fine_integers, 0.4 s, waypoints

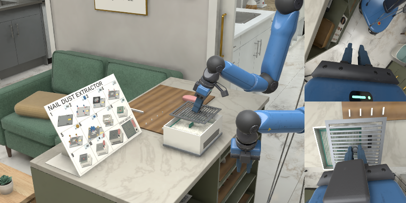R 488 -283 144, 21 -27 -94, -79 -61 0, 17. L 570 136 104, -21 -23 -95, -76 65 1, 22. Base. Camera 1370 1003 864, -42 -81 -40, -89 47 -2
48757,-28321,14421,26472,-13027,4636,1683,56980,13560,10390,11982,-25758,1755,2165,0,0,0

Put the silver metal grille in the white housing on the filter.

49876,-24307,14524,26538,-13014,4645,784,56966,13577,10396,11983,-25758,1767,2165,-12,-7,-1
